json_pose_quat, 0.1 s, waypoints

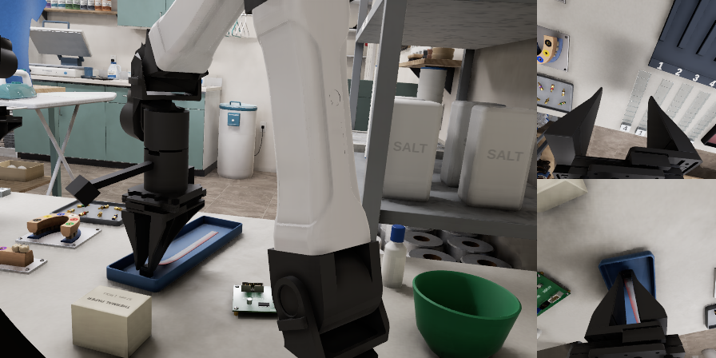R 262 -70 844, 2 0 -100, 29 96 1, 16. L 397 295 923, -11 -4 -99, -4 100 -3, 75. Camera -265 -256 1093, 97 6 -23, 8 -99 7
{"right": {"position": [0.262, -0.070, 0.844], "rotation": [0.008, 0.149, 0.989, 0.002], "gripper": 0.016}, "left": {"position": [0.397, 0.295, 0.923], "rotation": [0.057, 0.021, -0.998, 0.017], "gripper": 0.075}}

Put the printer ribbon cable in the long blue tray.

{"right": {"rotation": [0.008, 0.149, 0.989, 0.003], "gripper": 0.032}}
